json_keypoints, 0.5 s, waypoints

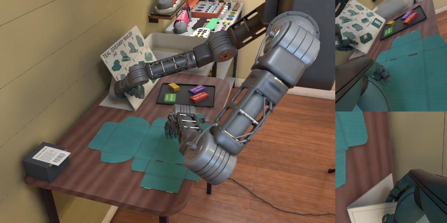R 699 -218 916, 5 -70 -71, 96 23 -16, 21, tips 14 28 124, 22 63 125, 3 65 125, -12 67 122. L 382 36 894, 0 -1 -100, -56 83 -1, 78, tips 15 0 124, 21 -93 125, 4 -93 125, -12 -94 122. Base. Camera 71 1099 1741, 26 -80 -54, -95 -30 -2
{"right": {"points": [692.9, -133.9, 1001.4, 679.8, -222.4, 918.9, 718.8, -212.9, 912.5], "thumb": [14.5, 28.0, 124.4], "index": [21.6, 62.5, 124.6], "middle": [3.5, 64.9, 125.3], "ring": [-12.4, 66.8, 122.3]}, "left": {"points": [381.6, 37.7, 1014.1, 354.3, 77.0, 893.6, 409.3, -4.1, 894.5], "thumb": [15.1, -0.2, 124.4], "index": [21.1, -93.4, 125.4], "middle": [4.4, -93.1, 125.2], "ring": [-12.4, -93.8, 121.8]}, "base": [0.0, 0.0, 0.000]}

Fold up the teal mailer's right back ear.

{"right": {"points": [692.5, -118.0, 1001.1, 676.9, -207.1, 919.0, 721.0, -196.4, 911.8], "thumb": [14.5, 25.8, 124.4], "index": [21.4, 67.1, 125.3], "middle": [3.5, 67.4, 125.4], "ring": [-12.4, 67.8, 121.3]}, "left": {"points": [381.5, 37.7, 1014.1, 354.3, 77.0, 893.6, 409.2, -4.2, 894.5], "thumb": [15.2, -0.1, 124.3], "index": [21.1, -93.5, 125.4], "ring": [-12.5, -93.6, 121.8]}, "base": [0.0, -0.1, 0.000]}
